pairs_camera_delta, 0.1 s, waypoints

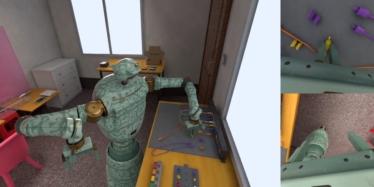R -258 316 700, 5 87 49, -91 25 -34, 110. L 385 306 1153, 5 87 49, -97 15 -17, 12. Base. Camera 860, -5 -87 -48

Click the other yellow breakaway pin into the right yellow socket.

R: position x=+0 y=+0 z=+0 | L: position x=+10 y=-56 z=-30 rotation rx=-5.0 ry=+4.8 rz=+3.9 grip=-11 | base forward=+0 left=+0 turn_left=+0.0
